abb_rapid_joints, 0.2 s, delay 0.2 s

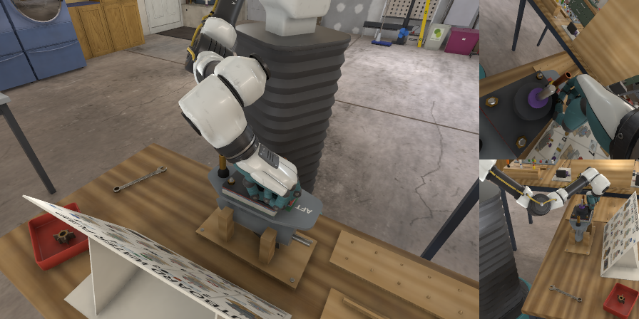R joints 28 37 75 66 -87 -59, 501 -413 191, -1 -1 -100, 60 80 -1, 0, tips 18 38 106, 19 60 107, 6 43 66, -10 40 59, -21 40 54. Torso joints 450. Base. Camera 781 -631 562, -70 38 -61, 47 88 1
MoveAbsJ [27.8,37.4,75.3,65.6,-87.5,-58.5], vmax, fine, tool0;
g_MoveTo 0.0;
Set_thumb [17.5,37.6,105.9];
Set_index [19.2,59.7,106.5];
Set_middle [6.4,43.3,66.1];
Set_ring [-9.8,40.3,59.4];
Set_little [-21.2,39.9,53.9];
Set_torso [449.8];
Set_base [0.0,0.0,0.0];

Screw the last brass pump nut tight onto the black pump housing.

MoveAbsJ [24.1,38.6,79.8,65.3,-82.5,-50.7], vmax, fine, tool0;
g_MoveTo 2.6;
Set_thumb [18.1,34.0,107.4];
Set_index [18.4,62.1,107.0];
Set_middle [6.4,43.3,67.1];
Set_ring [-9.8,40.3,60.4];
Set_little [-21.2,39.9,54.9];
